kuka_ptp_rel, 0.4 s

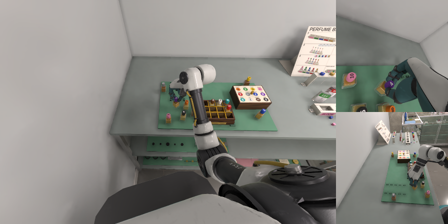R joints 24 6 106 26 -96 -25, 517 -199 106, 0 0 -100, 82 57 0, 11, tips 15 33 124, 24 59 126, 6 59 125, -10 40 59, -21 40 53. Torso joints 408. Base. Camera 67 -24 642, 57 -16 -81, -28 -96 0

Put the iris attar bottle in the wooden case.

PTP_REL {A1 -0.26, A2 4.75, A3 8.88, A4 -1.48, A5 -4.51, A6 13.27}
GRIP(0.0)
SET_thumb({thumb_x -0.2, thumb_y 2.9, thumb_z -0.4})
SET_index({index_x 0.1, index_y -1.9, index_z -0.7})
SET_middle({middle_x -0.8, middle_y -2.1, middle_z -0.3})
SET_ring({ring_x 0.1, ring_y 0.7, ring_z -1.4})
SET_little({little_x -0.5, little_y 0.2, little_z -1.1})
